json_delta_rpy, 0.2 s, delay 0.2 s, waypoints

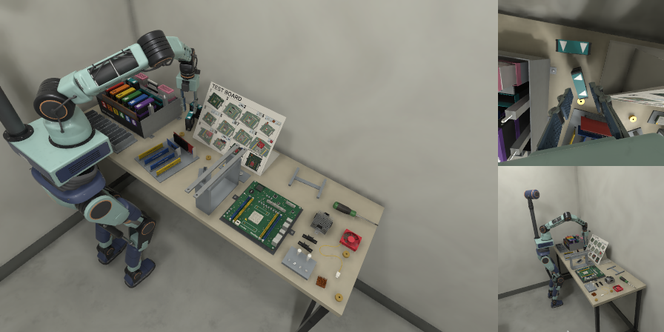R 573 -59 124, 0 0 -100, 41 -91 0, 41. Base. Camera -302 -895 1009, 61 31 -73, 55 -83 11

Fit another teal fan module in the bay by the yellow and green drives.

{"arm": {"position": {"x": 0.0, "y": 0.0, "z": -35.0}, "rotation": {"roll": -0.1, "pitch": -0.2, "yaw": -0.8}}, "base": {"forward": 0.0, "left": 0.3, "turn_left": 0.0}}
